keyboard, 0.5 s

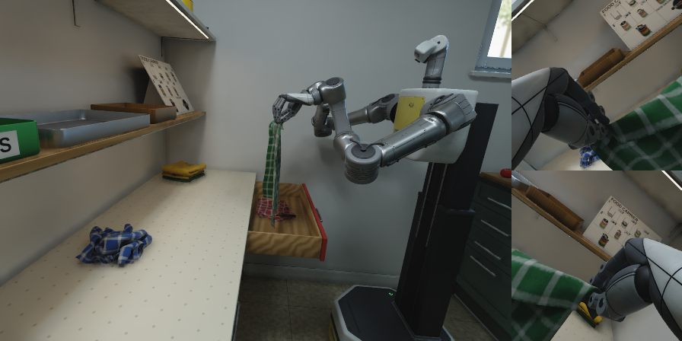R 112 97 1391, -47 88 2, -88 -47 4, 0, tips 18 46 133, 25 57 136, 6 56 135, -11 51 131. L 100 96 1124, -47 88 3, 88 47 -6, 0, tips 18 -45 134, 26 -57 136, 7 -56 136, -11 -51 131. Base. Camera 1313, 2 26 97, 100 -7 0

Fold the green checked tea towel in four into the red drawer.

R> a36 f2 s28 e5 L> a37 f3 s33 q1 l1
